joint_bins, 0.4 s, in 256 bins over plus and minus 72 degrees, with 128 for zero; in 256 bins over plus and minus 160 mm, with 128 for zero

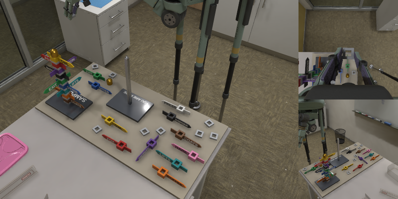R joints 52 119 -70 88 93 -113 97, 750 -91 1126, 22 -37 -90, -86 -50 0, 33. Torso joints 617. Base. Camera 945 1195 1802, -30 -63 -72, -90 43 0

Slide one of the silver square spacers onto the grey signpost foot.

128 128 128 128 128 128 128 52 128 116 159 128
